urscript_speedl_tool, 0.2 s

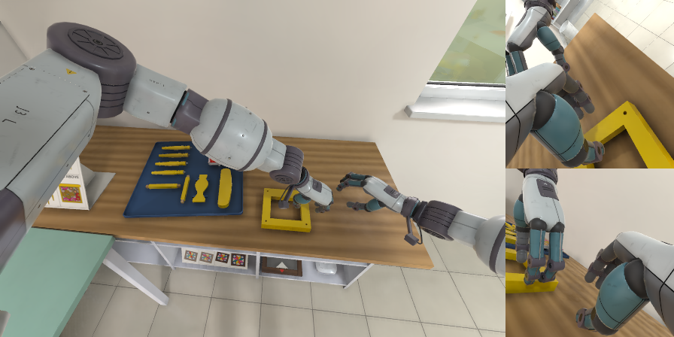R 332 599 445, -46 78 43, -46 -62 64, 46, tips 22 25 153, 30 91 154, 5 91 154. L 196 623 418, -4 97 25, -99 -6 10, 50, tips 21 -22 153, 30 -93 155, 6 -93 154. Base. Head 6 46. Camera 684, 0 72 69, 100 0 0

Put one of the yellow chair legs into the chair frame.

speedl(in_tool([0.000, 0.000, 0.000, 0.00, 0.00, 0.00]), a=5) # right
rq_move(157) # right
set_thumb([0.000, 0.000, 0.000]) # right
set_index([0.000, 0.000, 0.000]) # right
set_middle([0.000, 0.000, 0.000]) # right
speedl(in_tool([-0.001, 0.004, -0.045, 0.00, 0.00, 0.00]), a=5) # left
rq_move(147) # left
set_thumb([0.000, 0.000, 0.000]) # left
set_index([0.000, 0.000, 0.000]) # left
set_middle([0.000, 0.000, 0.000]) # left
set_base([0.000, 0.000, 0.00])
set_head([0.00, 0.00])
